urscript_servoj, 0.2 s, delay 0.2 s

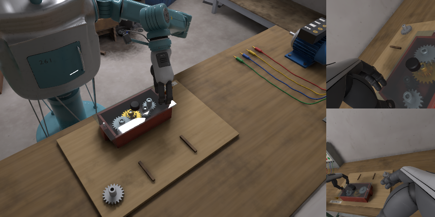R joints 99 63 -20 117 -69 91 -92, 436 -205 294, -12 82 -56, 98 0 -21, 96, tips 15 -12 123, 21 106 124, 4 106 125. L joints 97 42 -52 105 64 -93 38, 611 190 94, 0 0 -100, -97 25 0, 32, tips 18 -24 124, 24 -71 125, 6 -71 125. Torso joints 127. Camera 1074 -132 655, -55 39 -74, 56 83 3
servoj([1.7310, 1.0920, -0.3563, 2.0378, -1.2034, 1.5823, -1.6102]) # right
rq_move(0) # right
set_thumb([0.015, -0.012, 0.123]) # right
set_index([0.021, 0.106, 0.124]) # right
set_middle([0.004, 0.106, 0.125]) # right
servoj([1.6938, 0.7244, -0.9068, 1.8301, 1.1151, -1.6300, 0.6572]) # left
rq_move(169) # left
set_thumb([0.018, -0.024, 0.124]) # left
set_index([0.024, -0.071, 0.125]) # left
set_middle([0.006, -0.071, 0.125]) # left
set_torso([0.127])

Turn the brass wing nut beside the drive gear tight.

servoj([1.7320, 1.0913, -0.3568, 2.0380, -1.2038, 1.5826, -1.6094]) # right
servoj([1.6910, 0.7459, -0.9045, 1.8620, 1.0991, -1.6587, 0.7124]) # left
rq_move(153) # left
set_thumb([0.015, -0.018, 0.125]) # left
set_middle([0.006, -0.071, 0.126]) # left
